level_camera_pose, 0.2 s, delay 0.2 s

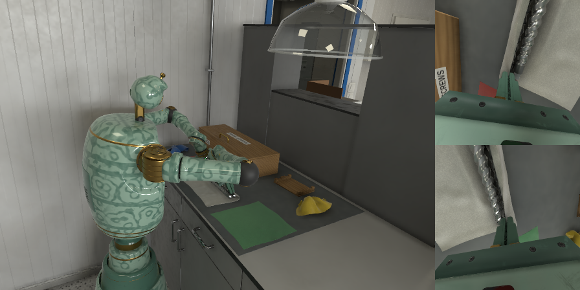R 100 698 1290, 33 92 19, 81 -38 44, 2. L -2 698 1485, 35 92 19, -80 39 -45, 2. Base. Camera 1644, 2 34 94, 100 -5 0
R525674573533592519581462544002 L500675621535592519420539455002 B500500500

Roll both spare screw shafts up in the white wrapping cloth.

R522675571535592519580460544000 L496675619537591520421542455000
